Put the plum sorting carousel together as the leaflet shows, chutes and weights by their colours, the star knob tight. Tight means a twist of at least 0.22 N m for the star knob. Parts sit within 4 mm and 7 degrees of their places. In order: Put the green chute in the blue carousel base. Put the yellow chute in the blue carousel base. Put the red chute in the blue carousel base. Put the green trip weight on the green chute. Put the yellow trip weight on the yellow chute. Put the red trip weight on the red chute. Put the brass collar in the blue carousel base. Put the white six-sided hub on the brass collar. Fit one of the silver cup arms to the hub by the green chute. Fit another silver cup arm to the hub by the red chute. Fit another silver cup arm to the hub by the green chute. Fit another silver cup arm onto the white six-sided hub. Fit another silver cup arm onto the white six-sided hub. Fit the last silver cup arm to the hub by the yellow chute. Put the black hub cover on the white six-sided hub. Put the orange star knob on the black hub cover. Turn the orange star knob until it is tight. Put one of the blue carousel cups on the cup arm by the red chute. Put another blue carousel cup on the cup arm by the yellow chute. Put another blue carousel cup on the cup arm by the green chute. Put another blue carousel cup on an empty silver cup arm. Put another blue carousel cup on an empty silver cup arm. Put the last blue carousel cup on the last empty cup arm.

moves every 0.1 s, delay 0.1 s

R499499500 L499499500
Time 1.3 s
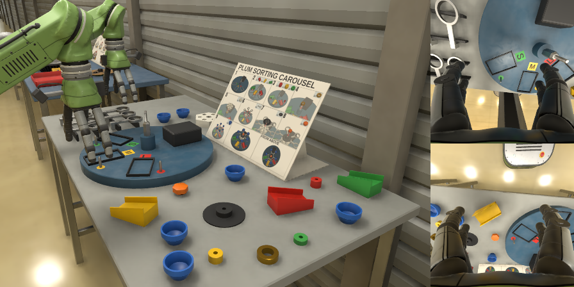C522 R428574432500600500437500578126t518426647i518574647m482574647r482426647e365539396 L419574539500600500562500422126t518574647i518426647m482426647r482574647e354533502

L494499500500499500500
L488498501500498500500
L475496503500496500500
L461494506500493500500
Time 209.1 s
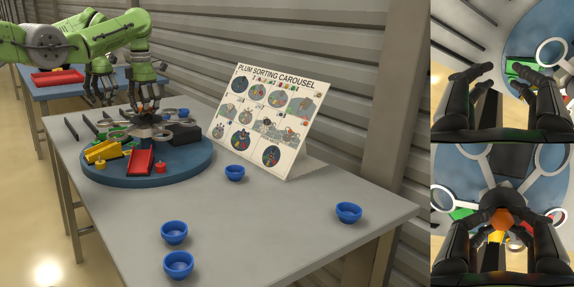C522 R443580516500600500568500427020t519482646i518518646m482516646r482483646e400524453 L400580548500600500589500455031t519524647i518477646m482476647r482523647e336533508

R499499499500546500500t500533481i500455470m500457471r500543471
R500499499500558500500t499529484i500458474m500461475r500539475
R500499499500561499500t499526486i500461477m500465478r500537478
R500499499500561499500t498524487i500464479m500468481r500535480
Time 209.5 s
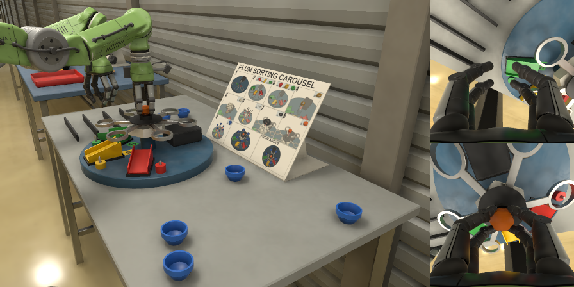C522 R443580517500600500511500401015t520485646i518516646m482513645r482485646e400527453 L400580548500600500589500455031t519524647i518477646m482476647r482523647e336533508

R500499498500562500500t499523488i500465481m500469482r500533481
R500499498500562500500t499523489i500466482m500470484r500532483
R500499498500561500500t499522489i500467482m500471484r500531483
R500499497500561499500i500468483
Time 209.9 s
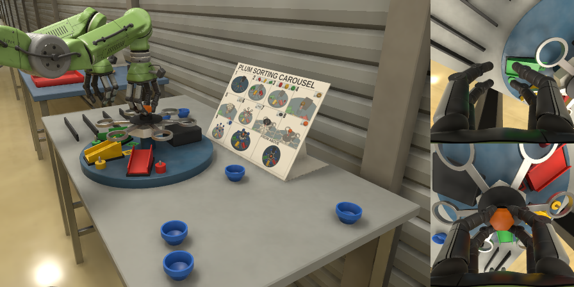C522 R443580517500600500430500428016t520485646i518516646m482513645r482485646e400530454 L400580548500600500589500455031t519524647i518477646m482476647r482523647e336533508

R500499497500561500500t499521490m500472485r500530484
R500499497500561500500
R499499497500561500500
R499499496499561500500
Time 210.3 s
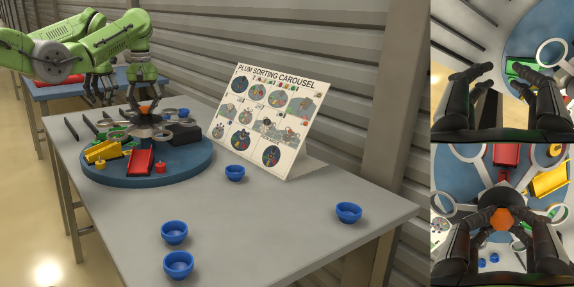C522 R443580517500600500400500507016t520485646i518516646m482513646r482485646e400533454 L400580548500600500589500455031t519524647i518477646m482476647r482523647e336533508

R499499496499561500500i501469484
R498499496500561500500m501473485
R498499496500561500500i501469484
R498499497500561500500i501469484
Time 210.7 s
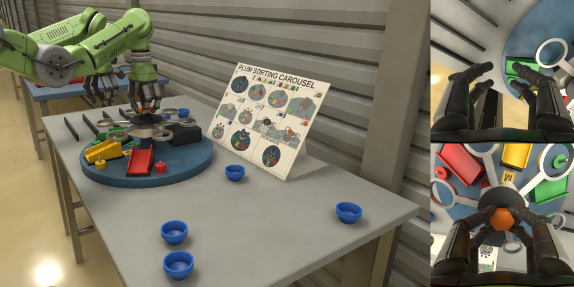C522 R444580517500600500441500581016t520485646i518517646m482513646r482485646e401535454 L400580549500600500589500455031t519524647i518477646m482476647r482523647e336533507

R497499497500561500500t498520490i501469484m501473485r501529485
R497499497500561500500
R497499498500562501500
R497499498500561501500t499521490i501469484m501471485r501529485
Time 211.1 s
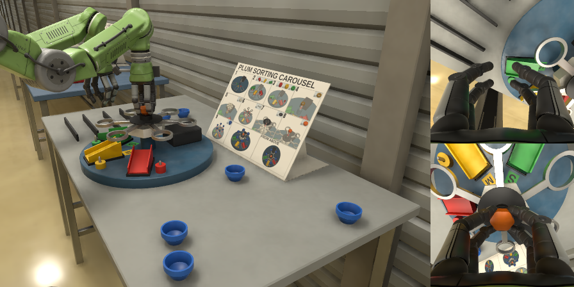C522 R444580517500600500525500597016t519485646i518517646m482514646r482485646e401537455 L400580548500600500589500455031t519524647i518477646m482476647r482523647e336533507

R497499498500561500500i501468483m501471484r501530484
R498499499500561500500
R498499499500557500500
R498498499500537500500
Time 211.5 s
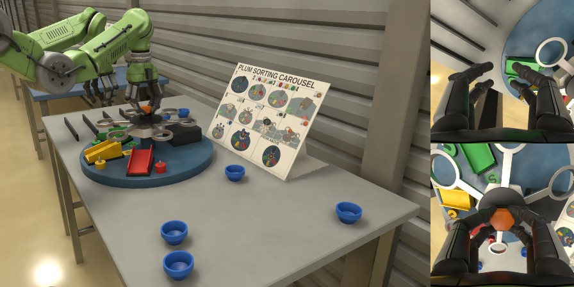C522 R443580516500600500590500544016t519484646i518517646m482514646r482485646e401539455 L400580548500600500589500455031t519524647i518477646m482476647r482523647e336533507

Re499496499
hold
Ri501469484m501472485r501529485
R498499499500500500500t499519491i501471486m501474487r501526487
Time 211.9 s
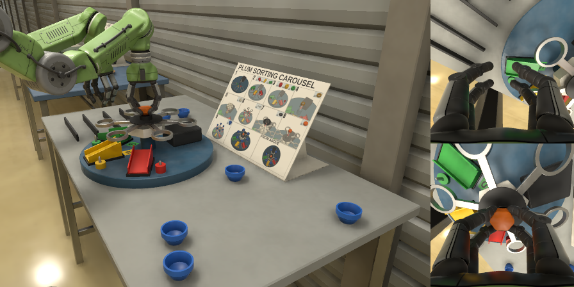C522 R443580516500600500597500523016t519485646i518517646m482514646r482485646e401539455 L400580548500600500589500455031t519524647i518477646m482476647r482523647e336533508

Rt499521490i501468484m501472485r501529485
Ri501468484m501472485r501529485
Rt499516493i501475489m501478490r501523490
R498498499t500505498i500491497m500492497r500508497
Rt500499500i500501500m500501500r500499500
Rt500499500m500501500r500499500
Rt500498500i500501500m500501500r500498500
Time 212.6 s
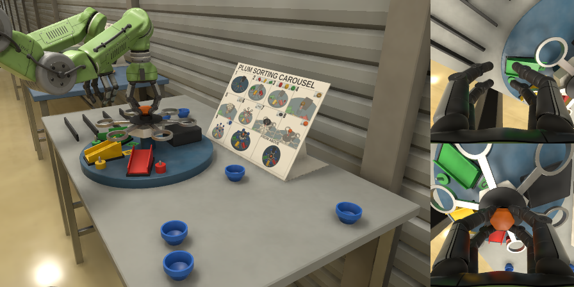C522 R443580516500600500597500523021t519483646i518520647m482517646r482483646e401539455 L400580548500600500589500455031t519524647i518477646m482476647r482523647e336533508

R499498499t500498500i500501500m500501500r500498500
R499498500500496500500t500494500i500504500m500506500r500494500
R499499500500476500500t499493500i500507499m500510499r500492500
R499499499500453500500t499494500i500507499m500510499
R500499498500442500500i500504500m500506500
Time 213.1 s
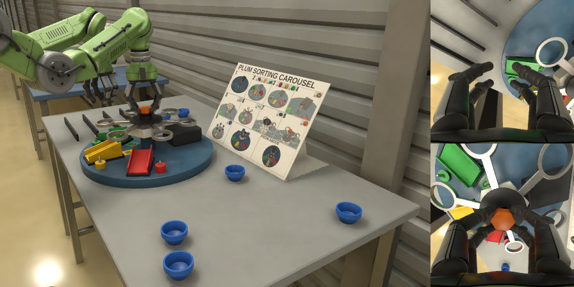C522 R443579517500600500590500544032t519476646i518524646m482523646r482477646e401538455 L400580548500600500589500455031t519524647i518477646m482476647r482523647e336533508

R500500498500439500500t500498500m500502500r500498500
R500499499500439500500m500500501
R499500499500439501500
R500499499500439501500
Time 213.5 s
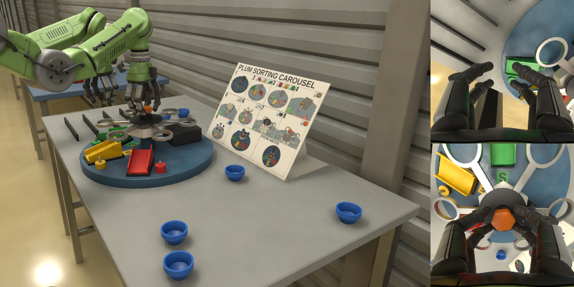C522 R443579517500600500525500597037t519474646i518527647m482527646r482474646e401536455 L400580548500600500589500455031t519524647i518477646m482476647r482523647e336533508

R500499498500439500500m500499500
R499499499500439500500
R499499499500439500500
R499499499500439500500
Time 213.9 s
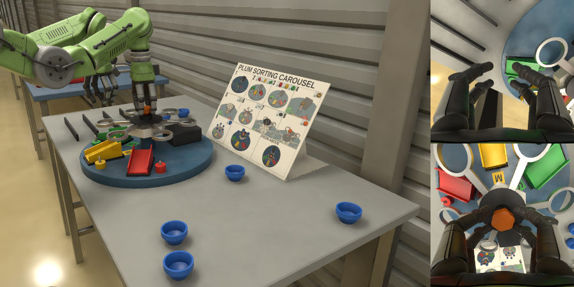C522 R443579516500600500442500581037t519474646i518527647m482527647r482474646e401534454 L400580548500600500589500455031t519524647i518477646m482476647r482523647e336533508

R499499499500439500500
R499500499500439500500
R500499499500439500500
R500499499500439500500
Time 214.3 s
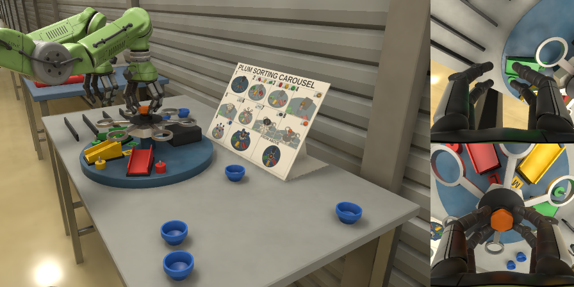C522 R443579517500600500400500507037t519474646i518527647m482527647r482474646e400532454 L400580548500600500589500455031t519524647i518477646m482476647r482523647e336533508

R499499499500440500500
R499499499501439500500
R499499499501439500500
R500499498500439500500
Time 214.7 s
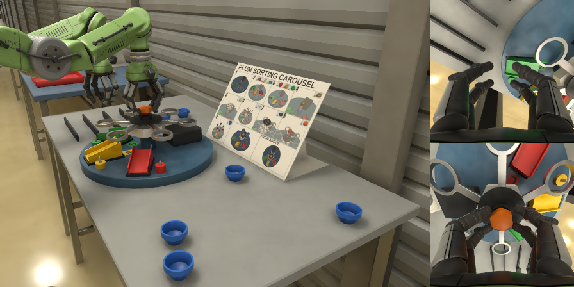C522 R443579517500600500430500428037t519474646i518527647m482527647r482474646e400529453 L400580548500600500589500455031t519524647i518477646m482476647r482523647e336533508

R499499499500439500500
R499500499500439500500
R499500499500439500500
R500499499500439500500
